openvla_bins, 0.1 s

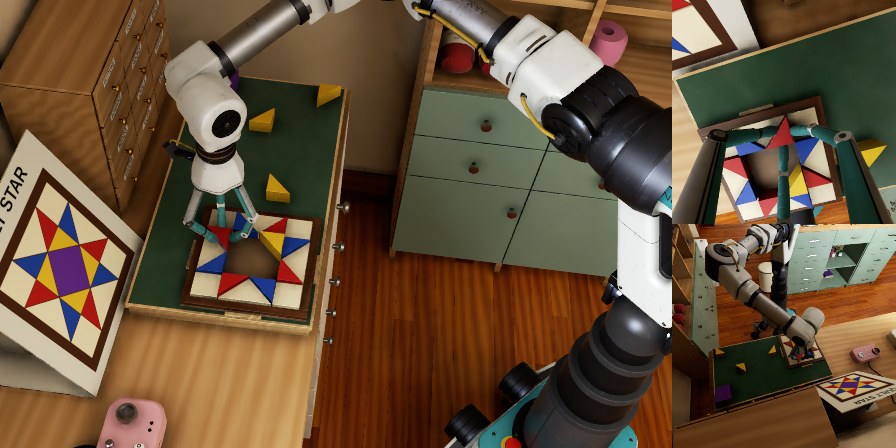R -195 14 1372, -6 61 79, 79 -45 42, 22, tips 0 -18 199, 14 8 199, -16 9 199. Base. Camera 1165, 6 -61 -79

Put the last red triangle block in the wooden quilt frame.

128 128 128 128 128 128 29 128 126 128 130 130 129 126 130 129 128 128 128
